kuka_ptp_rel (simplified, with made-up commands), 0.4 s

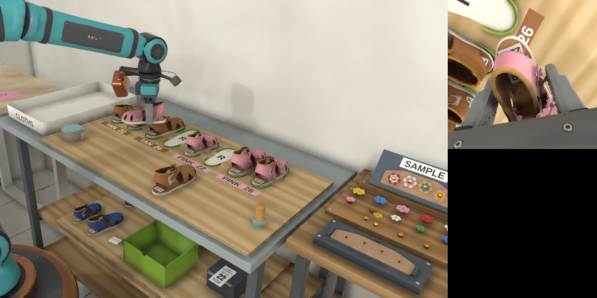R joints 6 -3 110 0 74 -143, 609 -56 120, 0 1 -100, -68 -73 0, 54. Base. Camera -169 -1122 675, 65 61 -45, 71 -71 7

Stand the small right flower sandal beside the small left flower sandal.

PTP_REL {A1 5.05, A2 3.57, A3 -4.00, A4 -0.15, A5 0.42, A6 32.54}
GRIP(49.7)
